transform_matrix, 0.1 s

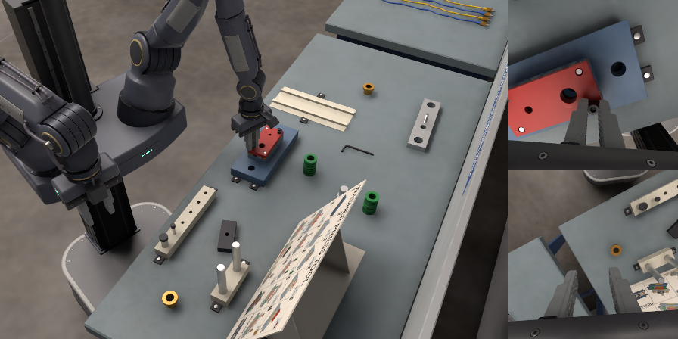R 459 -197 349, 0 0 -100, 2 100 0, 35. L 308 332 81, 0 0 -100, -8 -100 0, 11. Base. Camera 1139 -385 1165, -51 44 -74, 66 75 0
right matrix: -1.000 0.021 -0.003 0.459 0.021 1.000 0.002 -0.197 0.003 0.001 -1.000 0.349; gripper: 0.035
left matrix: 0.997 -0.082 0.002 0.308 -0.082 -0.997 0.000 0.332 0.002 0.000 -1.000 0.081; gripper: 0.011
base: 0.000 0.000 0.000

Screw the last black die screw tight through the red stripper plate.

right matrix: -1.000 0.021 -0.003 0.459 0.021 1.000 0.001 -0.197 0.003 0.001 -1.000 0.349
left matrix: 0.846 -0.533 0.001 0.308 -0.533 -0.846 -0.001 0.332 0.001 0.000 -1.000 0.082; gripper: 0.000
